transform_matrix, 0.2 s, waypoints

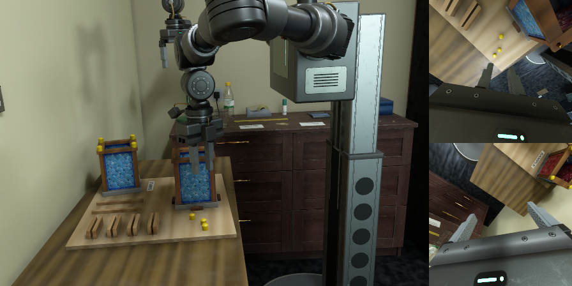R 466 -203 396, 0 0 -100, 71 71 0, 110. L 403 320 170, 0 0 -100, -82 -57 0, 32. Base. Camera 414 1244 488, -5 -96 -27, -100 6 -5
right matrix: -0.706 0.708 -0.001 0.466 0.708 0.706 0.000 -0.203 0.000 -0.001 -1.000 0.396; gripper: 0.110
left matrix: 0.571 -0.821 -0.005 0.403 -0.821 -0.571 0.002 0.320 -0.005 0.002 -1.000 0.170; gripper: 0.032
base: 0.000 0.000 0.000

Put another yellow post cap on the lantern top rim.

right matrix: -0.706 0.708 -0.001 0.466 0.708 0.706 0.000 -0.203 0.001 -0.001 -1.000 0.396
left matrix: 0.428 -0.904 0.004 0.405 -0.904 -0.428 0.003 0.337 -0.001 -0.005 -1.000 0.132
